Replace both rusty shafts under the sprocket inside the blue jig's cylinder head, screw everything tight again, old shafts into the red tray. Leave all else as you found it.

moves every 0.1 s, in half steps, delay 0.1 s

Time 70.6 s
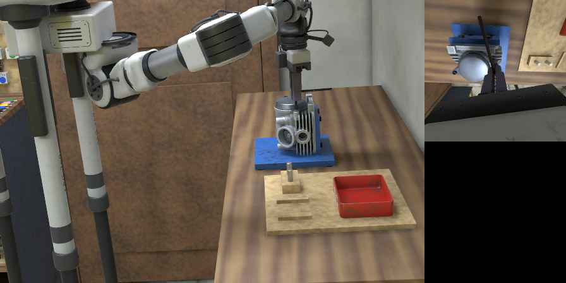C518 R542618678500600500497500400004e499561600

R500500498500618500500e503510497
R500500498500618500500
R498500500500618500500e498502498
R498500500500618500500
R498502500500608500500
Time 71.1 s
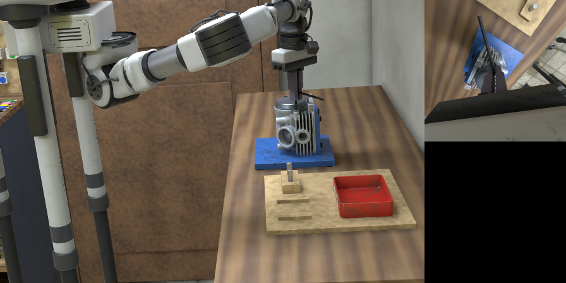C518 R542619678499600500409500458004e499562600

R500502500500568500500
R500504500500526500500
R500506500
R500508500
R500506500
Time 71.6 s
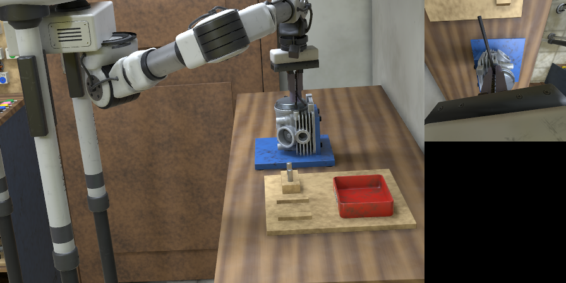C518 R541620678499600500401499487004e498560600

hold
hold
R500502500500450500500e504512499
R502502500500402500500
R502502500500384500500
R502502500500382500500e511534496
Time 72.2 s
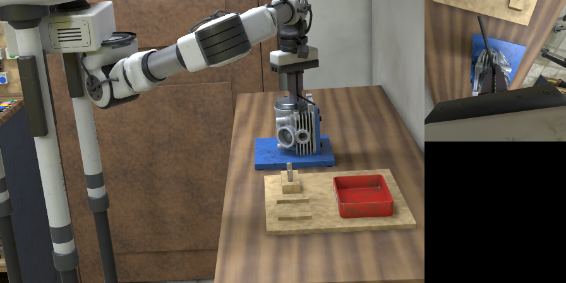C518 R542620678499600500417500444004e500565599

R502500500500382500500
R502500500500382500500e510530500
R502500500500382500500
R502500500500382500500e509534498
R502500500500382500500e508530500
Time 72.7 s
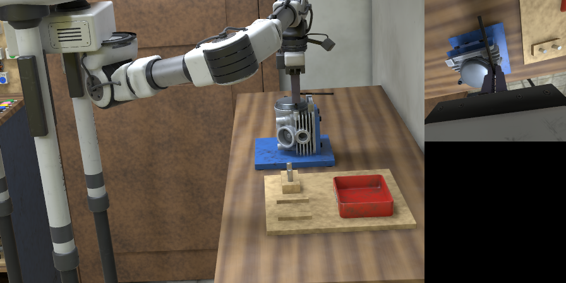C518 R542620678499600500501500400004e502572599

R502500502500382500500e508526502
R502500502500382498500e502508500
R500500502502382498500e495488497
R500500500502382500500
R500500500500382500500e502506500
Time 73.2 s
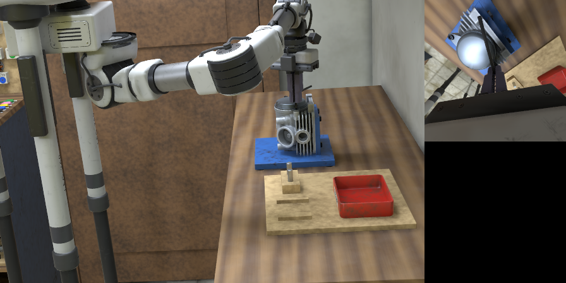C518 R541620679500600500594501467004e503577599

R500500500500382500500e496486499
R500500500500382498500
R500500500500384498500e502516498
R500500500500382500500e498492500
R500500500500382500500e496486499
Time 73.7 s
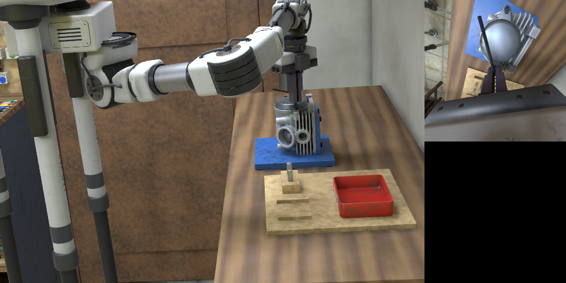C518 R541620678500600500573500569004e503576599

R500500500500382500500
R500500498500382500500e498500498
R500500498500382500500e495486497
R500500498500384500500e498500498
R500500498500390500500
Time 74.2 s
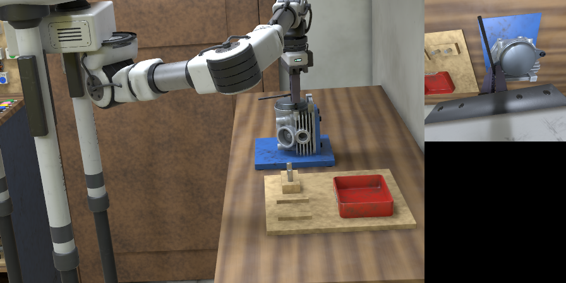C518 R541620678500600500471500596004e503576599

R500494498500430500500
R500488498500482500500
R500490500500542500500e496482499
R500496502500584500500e492470498
R500500502500602500500
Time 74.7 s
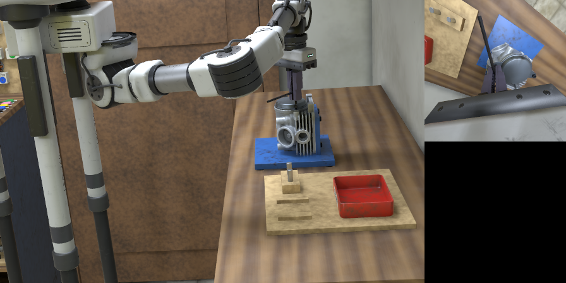C518 R541618678500600500454500589004e503575599

R500500502500606500500e492474498
R500500502500606500500
R500500502500606500500e492470500
R500500500500606500500
R500500500500606500500
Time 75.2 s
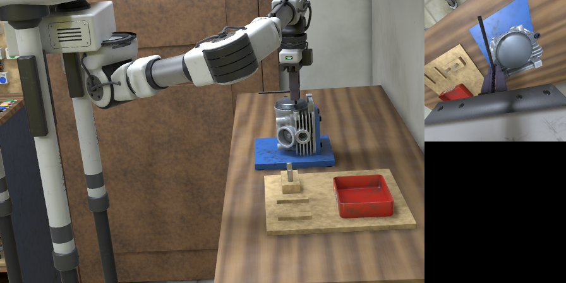C518 R541618678500600500540500592004e501570599

R500500502500606500500
R502500502500606500500
R502500500500606500500e491470504
R502500500500608500500
R500498500500608500500e498496500
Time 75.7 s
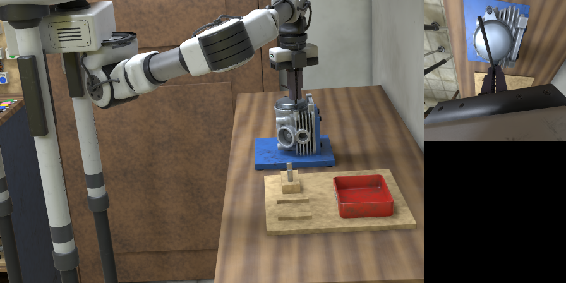C518 R541618679500600500599500517004e500563600

R500500500502606500500
R502500500500606500500e500504498
R502500498500600500500e502504500
R500502500500562500500
R500504500500522500500
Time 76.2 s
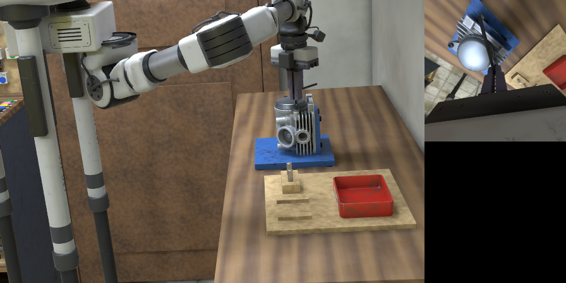C518 R542618679500600500569500427004e499563600

R500508500
R500510500
hold
hold
hold
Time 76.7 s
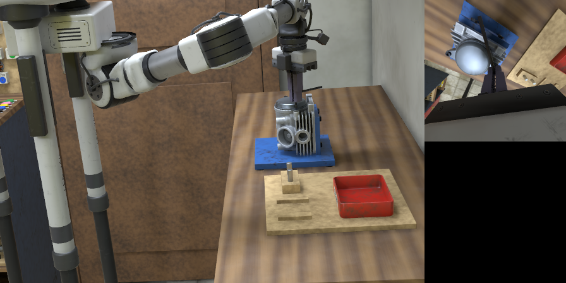C518 R542620678500600500561500421004e499563600

hold
R500500500500456500500
R500500500500412500500e508530493
R500500500502396500500
R500500500502394500500e509532498
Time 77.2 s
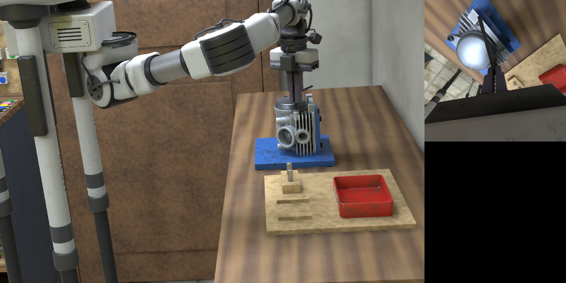C518 R541620678499600500588500453004e500566600

R500502500500394500500
R500502500500394498500e506524499
R500502500500394498500
R500500498500396500500e506526499
R500500498500396500500e506522501
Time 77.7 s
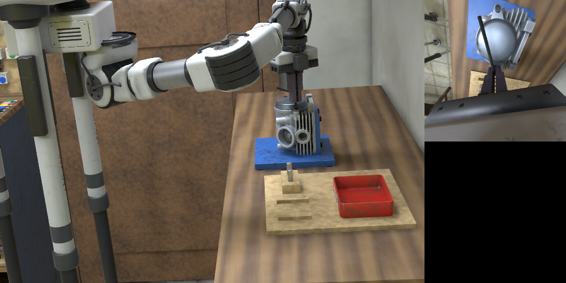C518 R541620678500600500583500556004e503576599

R500500498500394500500e500502500
R500500498500394498500e496488499
R500500498500394500500e498500498
R500500498500394500500e504514501
R500500498500402500500e496488499
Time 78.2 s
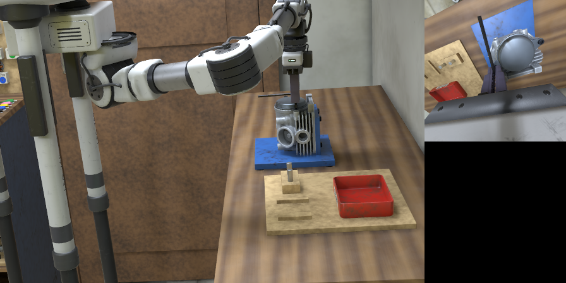C518 R541620678499600500508500600004e503576599

R500502500500438498500
hold
Re498494500
hold
hold
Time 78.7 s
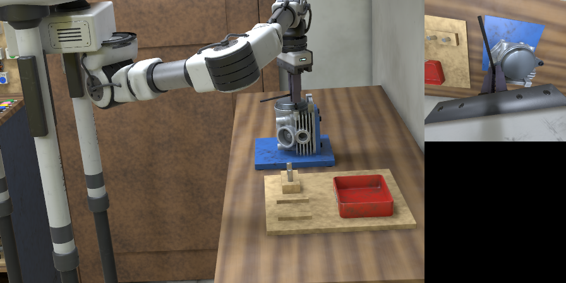C518 R541620678500600500471500596004e502575599

R500498500500506502500
R500494500500510502500
R500486500
R500482502500510500500
R499482506500546500500e499478506
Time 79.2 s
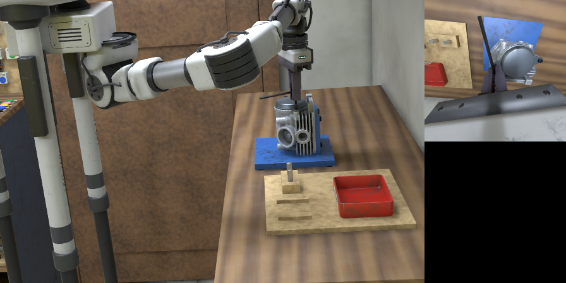C518 R541618678499600500477499597004e502573599

R499484512500586500500e496462509
R499488516500604500500e495458511
R498492518498608500500e497462514
R498494520500608500500e498462518
R497494524500608500500e500468518
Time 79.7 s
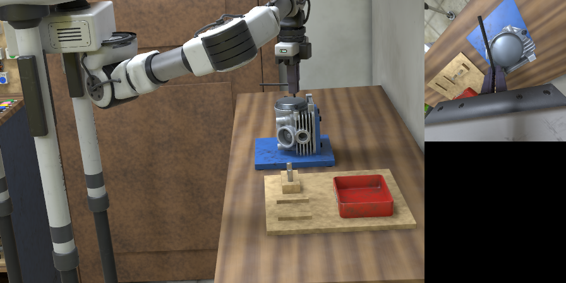C518 R541614682500600500556500583004e502565602

R496494526500608500500e510492519
R498498526500608500500e512492521
R498500526500610500500e514502519
R496500528500610500500e514498521
R496502528500608500500e516508520
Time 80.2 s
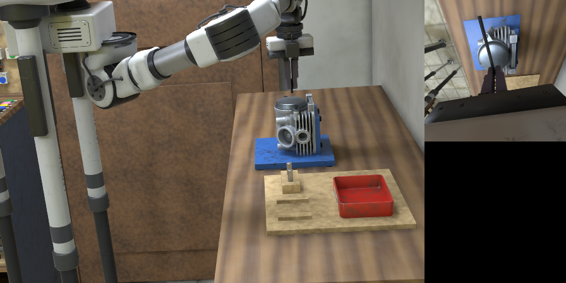C518 R540614689500600500600500496004e504561607

R498500528500608500500e514500521
R498502528502610500500e514502521
R498500528500610500500e512500521
R496502526500608500500e510496521
R496502526500608500500e512502521
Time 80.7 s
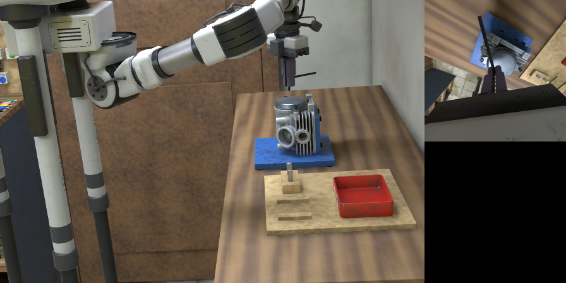C518 R540614697500600500540500408004e508560614

R497502524500610500500e508496518
R497502522500610500500e511506517
R498500520500608500500e507500514
R496502518500608500500e507504514
R497502516500610500500e506502511
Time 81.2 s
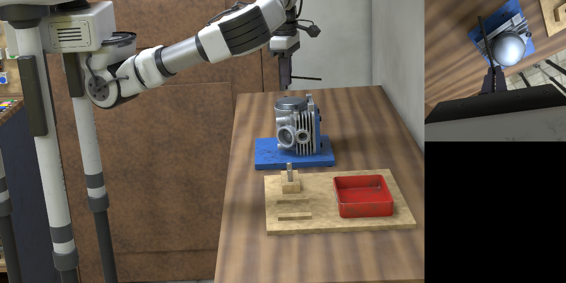C518 R539615703499600500443500418004e510561619

R497504512500602500500
R499502506500564500500
hold
R500500500
R500500500500500500500
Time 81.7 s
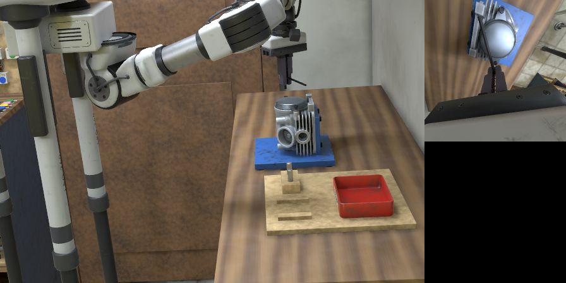C518 R539615705499600500411499455004e510560620

hold
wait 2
R500510500500502500500
R500520500
R500520500498502500500
R500516498
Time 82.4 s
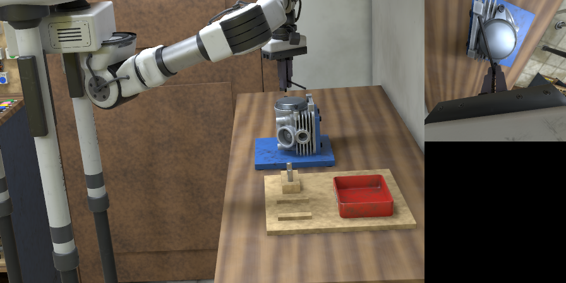C518 R538618705499600500410499456004e511561620

R500510498
R500508498
R500506500
R500504500
R500504500
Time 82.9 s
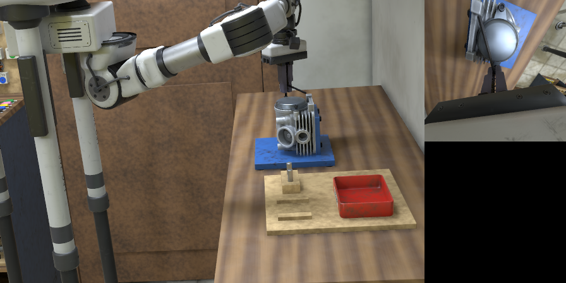C518 R538620704499600499410499456004e511562620

R500506500
hold
hold
R500502500500500500510
R500502500500500500507
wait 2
